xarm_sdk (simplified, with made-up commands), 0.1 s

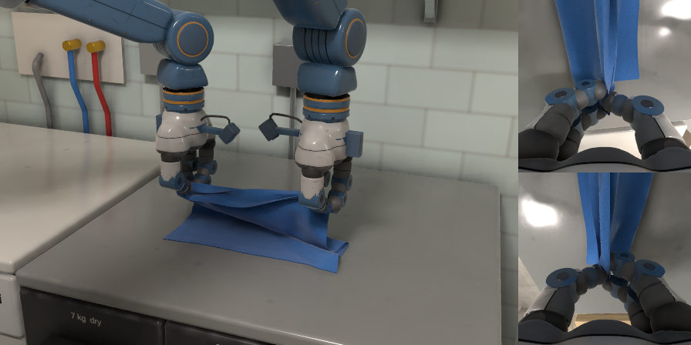R 532 -381 933, -1 0 -100, 99 -10 -1, 0, tips 0 -8 109, 17 8 112, -16 7 112. L 558 -166 917, 0 0 -100, -99 10 0, 0, tips 0 9 109, 16 -7 111, -16 -8 112. Camera -211 -559 1252, 88 32 -35, 34 -94 1
right.set_servo_cartesian([531.5, -381.1, 932.6, -179.4, 0.3, 84.1])
right.set_gripper_position(0)
right.move_thumb(0.0, -8.4, 108.7)
right.move_index(17.0, 7.6, 111.6)
right.move_middle(-15.9, 7.5, 112.0)
left.set_servo_cartesian([558.3, -166.2, 917.2, 179.8, -0.2, -95.9])
left.set_gripper_position(0)
left.move_thumb(0.0, 9.1, 108.7)
left.move_index(16.1, -7.0, 111.5)
left.move_middle(-15.8, -7.9, 111.6)

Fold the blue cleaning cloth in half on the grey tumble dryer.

right.set_servo_cartesian([534.1, -382.1, 935.4, -179.3, 0.2, 85.1])
right.move_thumb(0.0, -4.1, 105.3)
right.move_index(15.5, 3.6, 108.8)
right.move_middle(-15.0, 3.2, 109.0)
left.set_servo_cartesian([559.4, -166.9, 918.4, 180.1, -0.3, -94.9])
left.move_thumb(0.0, 3.3, 104.6)
left.move_index(14.8, -2.3, 108.4)
left.move_middle(-14.8, -3.1, 108.4)
